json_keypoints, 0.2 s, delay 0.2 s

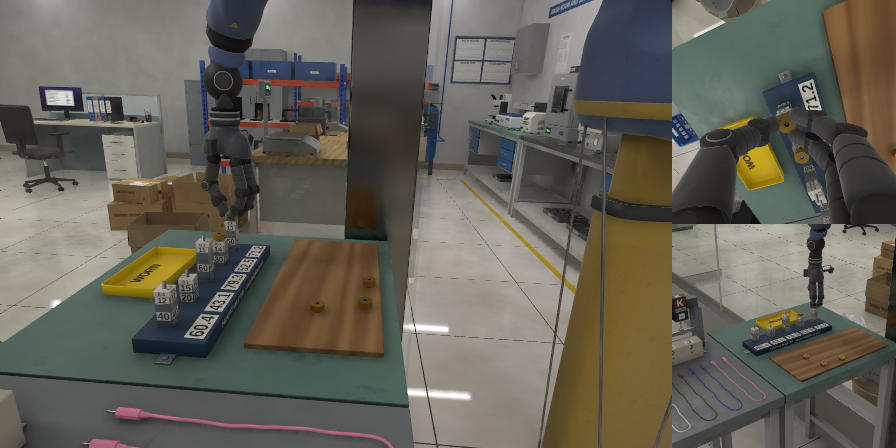R -263 -957 122, 0 0 -100, 58 81 0, 12, tips 0 -17 177, 15 17 178, -15 17 178. Base. Camera 629 -837 373, -94 12 -31, 12 99 3
{"arm": {"points": [-263.0, -956.8, 241.9, -272.0, -969.8, 122.0, -253.5, -944.2, 121.9], "thumb": [0.0, -17.1, 176.6], "index": [15.2, 16.7, 177.6], "middle": [-15.2, 17.1, 178.2]}, "base": [0.0, 0.0, 0.000]}

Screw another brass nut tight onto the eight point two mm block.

{"arm": {"points": [-264.5, -955.1, 242.2, -274.5, -956.8, 122.2, -254.3, -953.5, 122.2], "thumb": [0.0, -2.8, 170.8], "index": [15.2, 7.9, 174.1], "middle": [-15.2, 5.3, 173.4]}}
